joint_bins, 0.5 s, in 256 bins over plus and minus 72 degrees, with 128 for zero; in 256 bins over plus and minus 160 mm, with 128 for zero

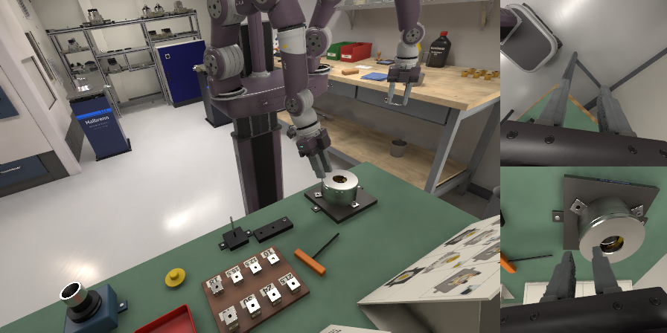R joints -21 20 51 102 -2 -16 6, 403 -52 977, 35 15 -93, -31 95 3, 26. L joints 40 21 20 120 -1 20 -91, 296 389 1060, -1 0 -100, 78 62 -1, 40. Torso joints 859. Base. Camera 874 -486 1420, -78 32 -54, 45 89 -12

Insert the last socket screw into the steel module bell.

158 132 124 123 119 149 122 71 128 128 128 128 128 129 128 109 127 128 128 128
